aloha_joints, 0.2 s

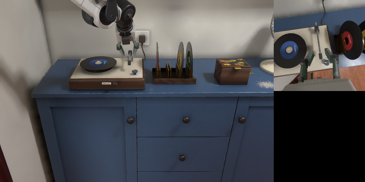R joints -19 52 131 21 67 -51, 819 355 150, 27 45 -85, 90 -43 6, 40. Torso joints 379. Base. Camera 402 -642 538, 36 80 -48, 91 -42 -1
[-0.330, 0.904, 2.281, 0.370, 1.163, -0.895, 0.32, 0.379, 0.000, 0.000, 0.000]

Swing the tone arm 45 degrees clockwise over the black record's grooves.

[-0.335, 0.912, 2.281, 0.366, 1.160, -0.890, 0.32, 0.379, 0.000, 0.000, -0.001]
